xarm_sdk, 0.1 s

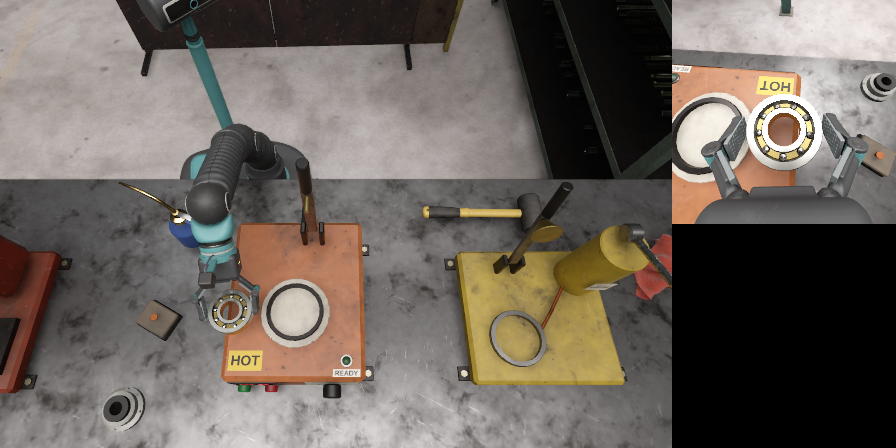R 20 -697 190, -3 -74 -67, -100 3 0, 91. Camera 208 -902 994, 6 42 -91, 99 -16 0
arm.set_servo_cartesian([19.5, -696.8, 189.9, 179.7, -47.7, -91.8])
arm.set_gripper_position(808)

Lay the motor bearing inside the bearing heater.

arm.set_servo_cartesian([75.1, -704.1, 193.6, 179.8, -48.4, -85.3])
arm.set_gripper_position(720)
